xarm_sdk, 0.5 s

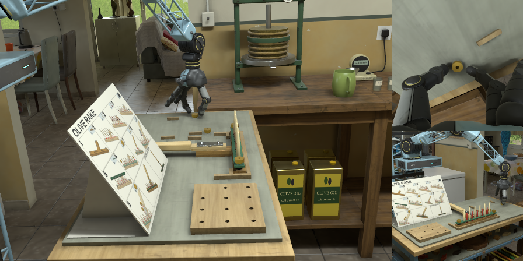R 718 448 47, 0 0 -100, -83 56 0, 39, tips 0 -32 176, 30 125 157, 0 30 178, -30 125 157. Base. Camera 835 -1228 565, -6 94 -34, 100 5 -5
arm.set_servo_cartesian([718.3, 448.5, 47.1, 179.9, -0.2, -124.0])
arm.set_gripper_position(216)
arm.move_thumb(0.0, -32.2, 175.7)
arm.move_index(30.3, 124.9, 156.8)
arm.move_middle(0.0, 29.8, 177.9)
arm.move_ring(-30.3, 124.8, 156.8)
base.move(0.0, 0.0, 0.0)

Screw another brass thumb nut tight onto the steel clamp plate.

arm.set_servo_cartesian([718.1, 447.9, 33.1, 180.0, 0.0, -124.0])
arm.set_gripper_position(155)
arm.move_thumb(0.0, -26.1, 175.7)
arm.move_index(30.3, 124.8, 156.9)
arm.move_middle(0.0, 24.7, 178.0)
arm.move_ring(-30.3, 125.1, 157.0)
